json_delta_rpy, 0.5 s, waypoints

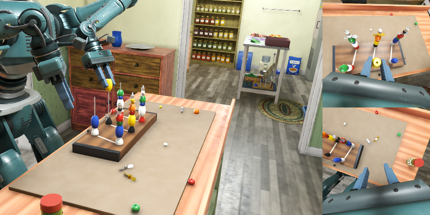R 436 -331 241, 30 17 -94, 51 -86 0, 43. L 387 3 204, 54 -20 -82, -34 -94 0, 25. Base. Camera 873 -1000 508, -26 91 -33, 95 29 6

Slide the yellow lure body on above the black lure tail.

{"left": {"position": {"x": 0.1, "y": 0.2, "z": -44.7}, "grip": 0.00}, "base": {"forward": -0.2, "left": -0.1, "turn_left": 0.0}}
